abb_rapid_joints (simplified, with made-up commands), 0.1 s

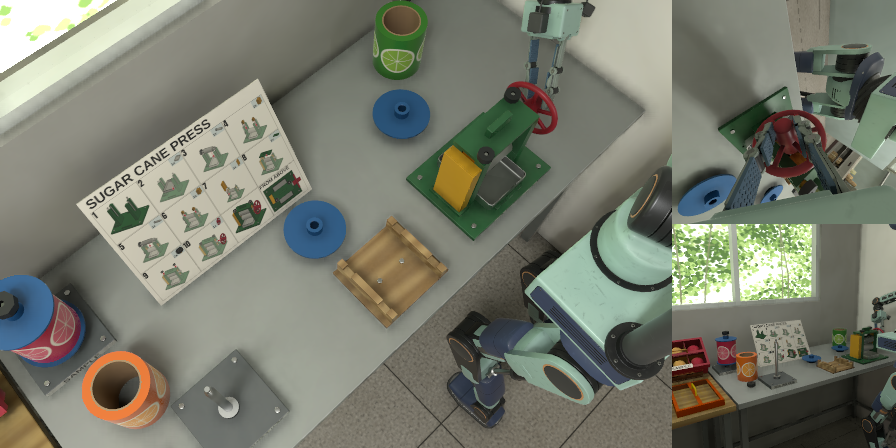R joints 69 73 65 86 -39 96 -82, 376 -174 921, -49 42 -76, -85 -7 51, 33. Torso joints 387. Base. Camera 42 625 1982, 32 -25 -91, -63 -78 -1
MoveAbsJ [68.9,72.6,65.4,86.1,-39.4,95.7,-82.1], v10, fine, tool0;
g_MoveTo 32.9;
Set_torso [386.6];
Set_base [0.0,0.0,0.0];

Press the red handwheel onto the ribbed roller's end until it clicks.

MoveAbsJ [68.7,72.7,65.5,86.9,-39.0,95.2,-81.7], v40, fine, tool0;
g_MoveTo 21.6;
Set_base [0.0,0.2,0.0];
